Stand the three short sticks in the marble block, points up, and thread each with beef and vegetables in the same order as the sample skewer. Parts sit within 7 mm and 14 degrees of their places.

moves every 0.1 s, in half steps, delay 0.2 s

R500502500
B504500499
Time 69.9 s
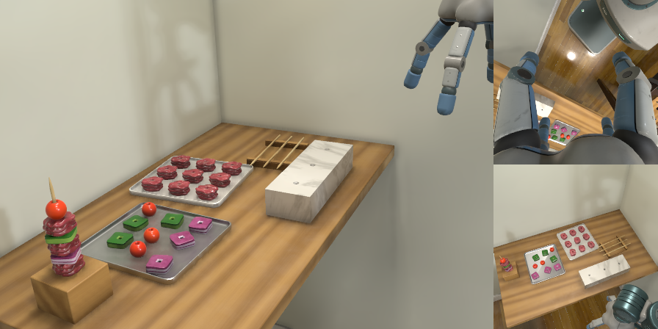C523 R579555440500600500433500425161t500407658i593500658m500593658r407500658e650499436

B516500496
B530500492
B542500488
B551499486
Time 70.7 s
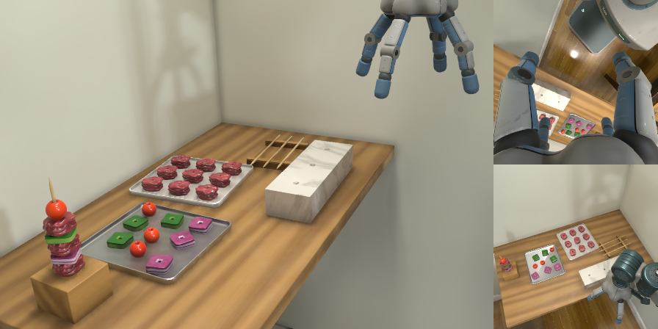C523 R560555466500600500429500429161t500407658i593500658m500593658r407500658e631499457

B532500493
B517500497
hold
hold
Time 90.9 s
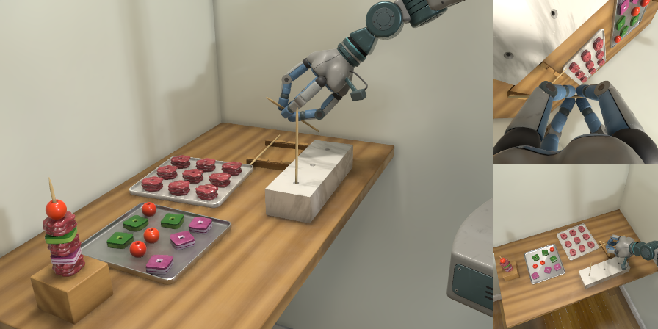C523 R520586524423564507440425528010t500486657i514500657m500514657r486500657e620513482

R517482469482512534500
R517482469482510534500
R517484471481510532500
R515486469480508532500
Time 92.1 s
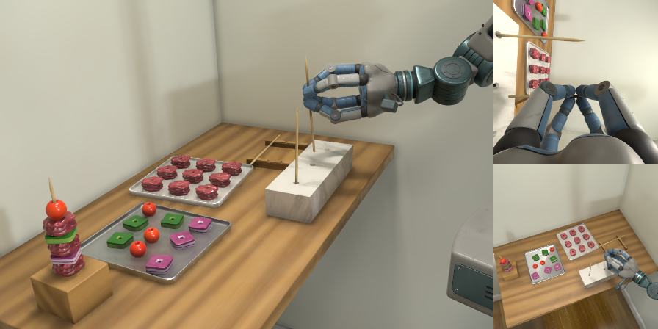C523 R529575504400504509503428569010t500486657i514500657m500515657r486500657e627522481

Re498508507
hold
hold
R500512500498500501500
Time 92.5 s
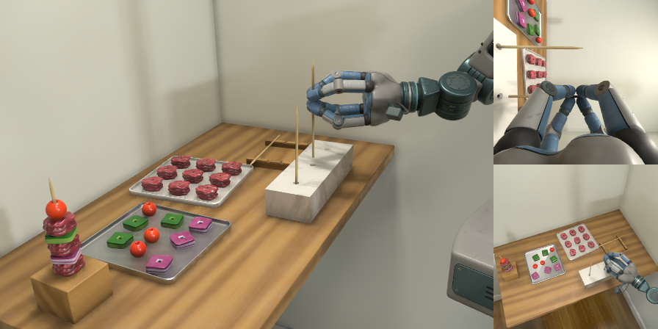C523 R530575502400500508506429570010t500486657i514500657m500515657r486500657e627525482

R500522500
R501524502499500502500
R500522500
R500522500500500500500
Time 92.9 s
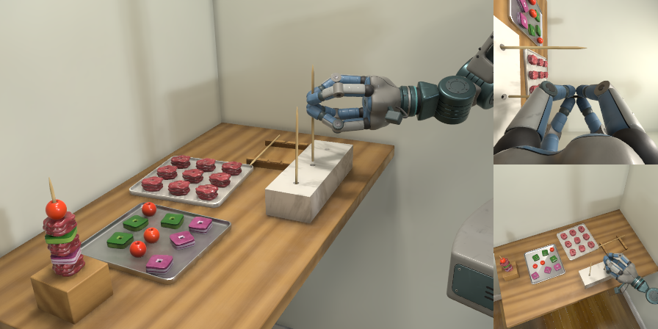C523 R530579502400499508506430571010t500486657i514500657m500515657r486500657e626528484

R500526500
R500536500
R500542500
R500544500
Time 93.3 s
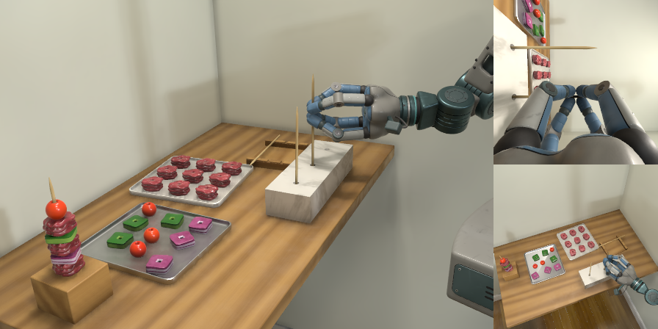C523 R530583502400499508506430571010t500486657i514500657m500515657r486500657e625531485

R500538500
R500524500
hold
hold
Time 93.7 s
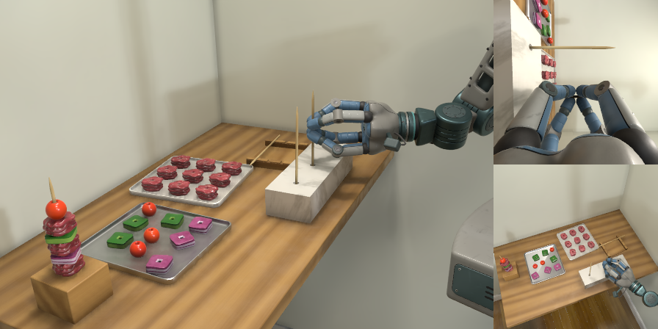C523 R530591502400499508506430571010t500486657i514500657m500515657r486500657e623540489

hold
Rt500501499i498500499m500498499r502500499
Rt500501500i501500500m500499500r499500500
R502502499t500498500i502500500m500502500r498500500
Rt500496500i504500500m500505500r496500500
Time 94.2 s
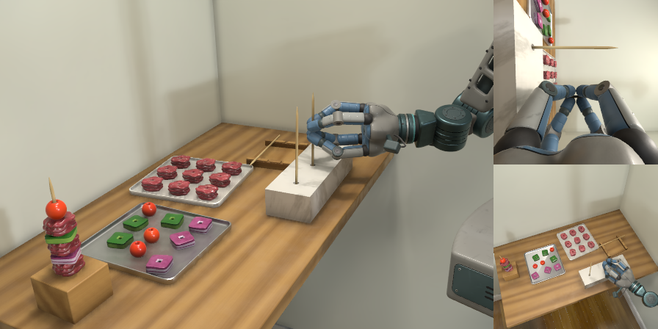C523 R530591502400499508506430571010t500486657i515500657m500515657r485500657e623540489

Rt500492500i507500500m500508500r493500500
hold
Rt500496500m500503500r497500500
Rt500499500
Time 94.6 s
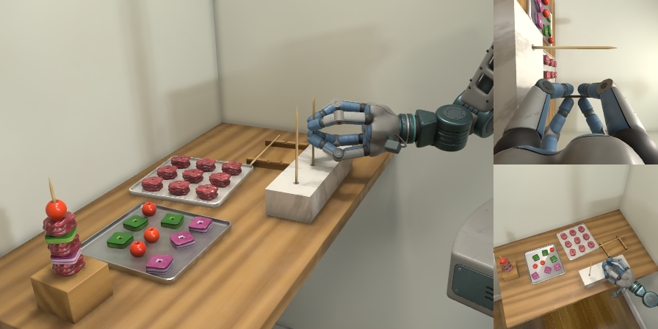C523 R530591502400499508506430571022t500480658i520500657m500521657r480500657e623540489

hold
R502502499
R516498500
R539492498
R559484495
R569474496501500498500e560468476
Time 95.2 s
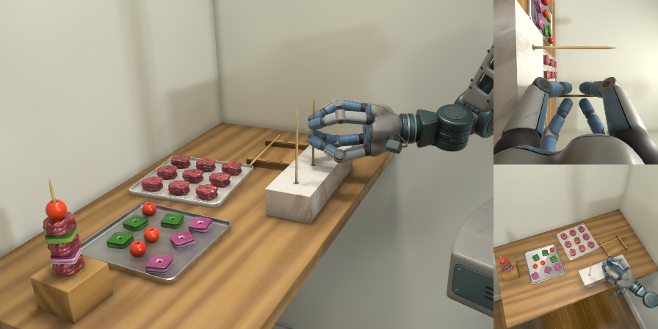C523 R533591502400499508506430571026t500478658i522500657m500522657r478500657e626539488

R558464499508498490500e558442462
R532458504515496478500
R505456511521496470500
R488458518522496467500
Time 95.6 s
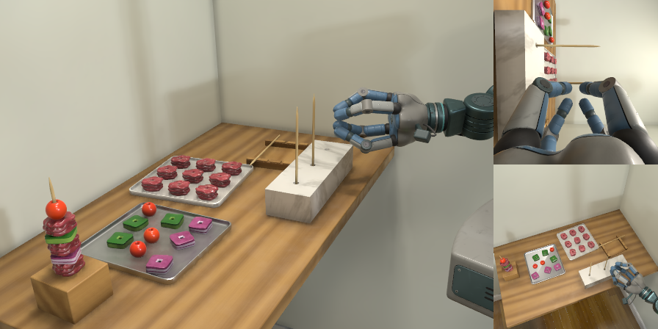C523 R545584502400504508502427568026t500478658i522500657m500522657r478500657e637527481

R477462523520496468500
R469470531520494466500
R464480536522494465500
R462488537520492468500
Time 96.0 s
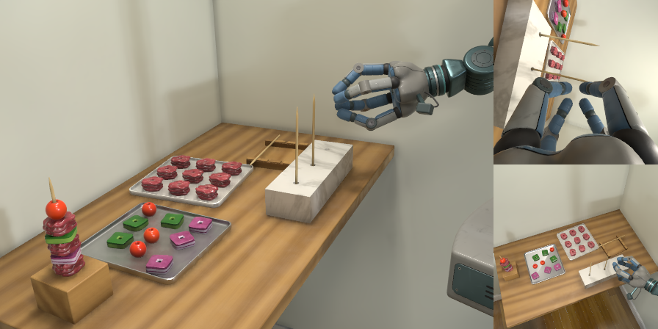C523 R543577505403523507485420558026t500478658i522500657m500522657r478500657e638514473

R462496535520492468500
R462504537520490466500
R462508537518488466500
R462514535519488468500
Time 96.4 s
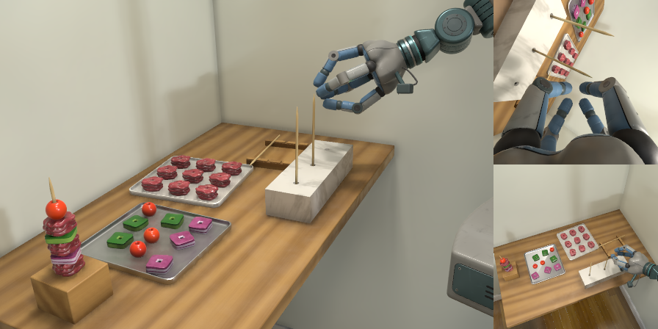C523 R534574513412547507460419542026t500478658i522500657m500522657r478500657e634508471

R462518535519486468500e460512527
R462518535517486469500e453518533
R462520535514484467500
R463522532514484467500
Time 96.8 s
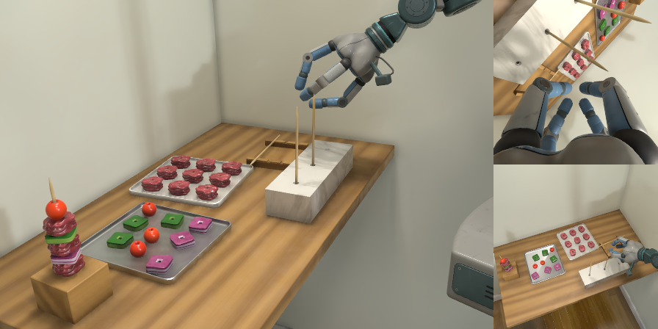C523 R528577520423564506440425528026t500478658i522500657m500522657r478500657e628509476

R463522532515482469500
R463524532515480469500
R463526532512480468500
R463526532510480468500
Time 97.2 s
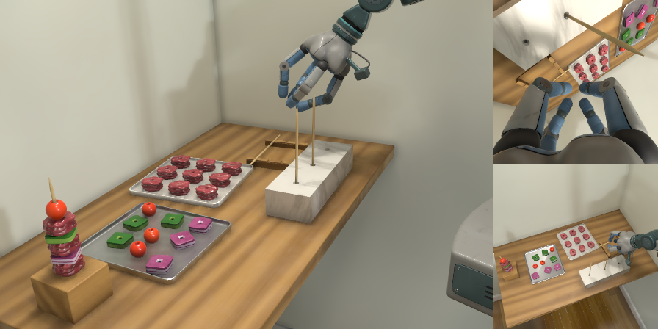C523 R520581527439579504421439512026t500478658i522500657m500522657r478500657e616513485

R463526532508480469500
R463528532508478469500
R463528532508478469500
R463528532506478469500
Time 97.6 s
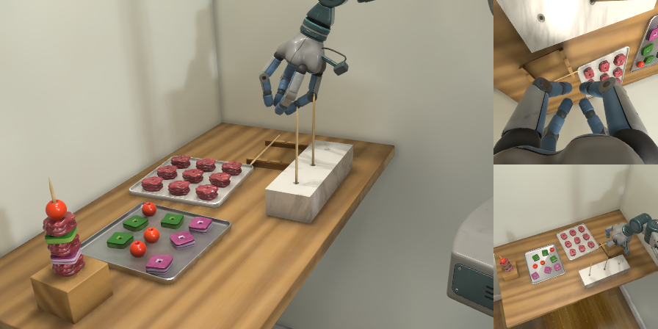C523 R512587535461592502408461493026t500478658i522500657m500522657r478500657e595521497

R463528532505478470500
R463530532503476470500
R464528530503476470500
R466526529503478472500
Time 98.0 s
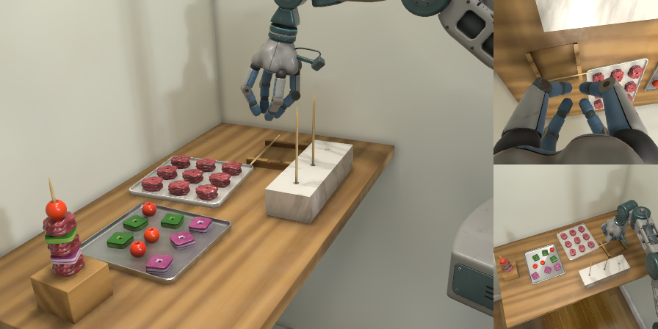C523 R505593542482598501405483475026t500478658i522500657m500522657r478500657e574530504

R475520521501484479500
hold
hold
R501500504502500499500
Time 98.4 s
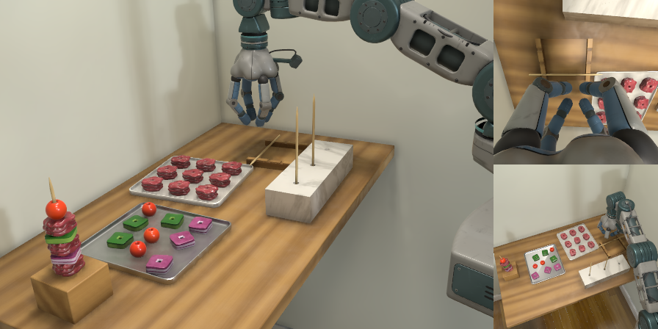C523 R500598546500600499408499462026t500478658i522500657m500522657r478500657e559539506

hold
R498502501
R502504499
R504522499
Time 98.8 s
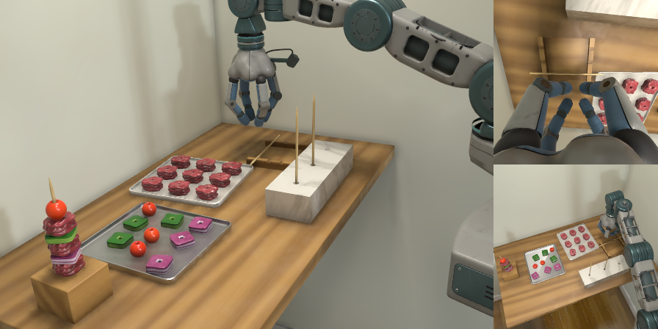C523 R500598547500600500408500462026t500478658i522500657m500522657r478500657e559542507

R509544496
R515562494500502500500
R515570494
R509566496
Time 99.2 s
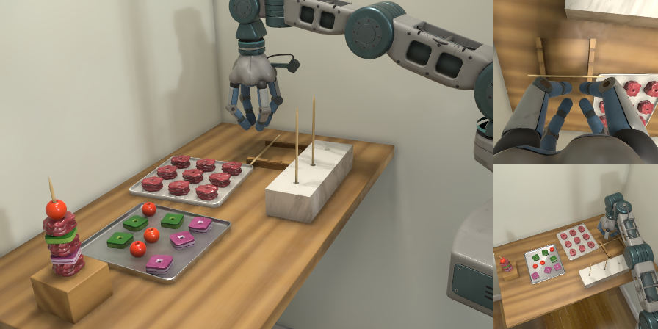C523 R501602547500600500407500462026t500478658i522500657m500522657r478500657e560546507

R505556497
R501540498
R500528500
R500516500
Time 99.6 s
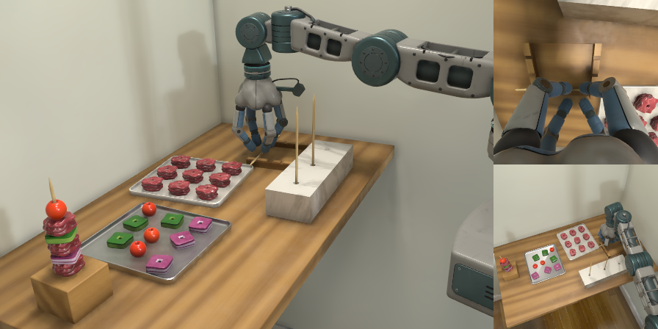C523 R503616545500600500407500463026t500478658i522500657m500522657r478500657e563561508

hold
hold
hold
hold
